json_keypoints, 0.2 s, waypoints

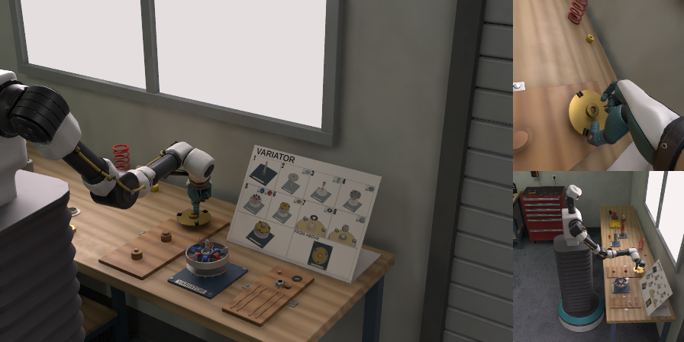R 604 -189 60, -1 -1 -100, 82 57 -1, 29, tips 16 16 107, 16 77 108, 6 44 74, -10 40 66, -22 39 60. Base. Camera -1043 -1230 1028, 82 41 -40, 45 -89 0
{"arm": {"points": [604.9, -188.7, 180.4, 583.9, -203.3, 60.6, 624.3, -175.4, 60.2], "thumb": [16.0, 16.4, 107.1], "index": [16.2, 77.4, 107.6], "middle": [6.4, 43.7, 74.0], "ring": [-9.9, 40.1, 65.9], "little": [-21.7, 39.1, 59.8]}, "base": [0.0, 0.0, 0.000]}

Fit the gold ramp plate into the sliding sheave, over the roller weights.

{"arm": {"points": [610.2, -183.5, 173.3, 590.3, -198.7, 53.4, 630.0, -169.4, 53.3], "thumb": [16.0, 16.3, 107.2], "index": [16.3, 77.2, 107.6], "middle": [6.5, 43.3, 73.7], "little": [-21.5, 39.1, 59.9]}, "base": [0.0, -0.1, 0.000]}
